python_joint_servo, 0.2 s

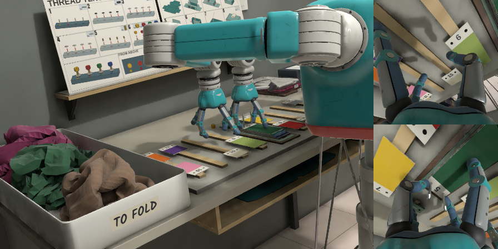R joints 79 31 -77 94 81 -83 0, 440 -68 44, 1 0 -100, 21 98 0, 41, tips 0 -26 123, 76 0 121, 0 29 124, -81 0 120. L joints 88 39 -87 99 -89 75 -26, 443 99 69, 0 -1 -100, -21 -98 1, 57, tips 0 36 123, 97 0 108, 0 -35 123, -93 0 112. Torso joints 414. Base. Camera -318 1101 456, 63 -73 -27, -77 -62 -13
right.servo_j([1.373, 0.546, -1.352, 1.643, 1.407, -1.453, 0.003])
right.gripper.move(0.041)
right.move_thumb(0.000, -0.026, 0.123)
right.move_index(0.076, 0.000, 0.121)
right.move_middle(0.000, 0.029, 0.124)
right.move_ring(-0.081, 0.000, 0.120)
left.servo_j([1.537, 0.683, -1.522, 1.721, -1.560, 1.303, -0.447])
left.gripper.move(0.057)
left.move_thumb(0.000, 0.036, 0.123)
left.move_index(0.097, 0.000, 0.108)
left.move_middle(0.000, -0.035, 0.123)
left.move_ring(-0.093, 0.000, 0.112)
torso.move(0.414)
base.move(0.000, 0.000, 0.000)

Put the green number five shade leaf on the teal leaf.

right.servo_j([1.372, 0.545, -1.353, 1.641, 1.407, -1.454, 0.003])
right.gripper.move(0.027)
right.move_thumb(0.000, -0.022, 0.121)
right.move_index(0.085, 0.000, 0.117)
right.move_middle(0.000, 0.020, 0.120)
right.move_ring(-0.090, 0.000, 0.114)
left.gripper.move(0.058)
left.move_middle(0.000, -0.036, 0.123)
left.move_ring(-0.096, 0.000, 0.109)
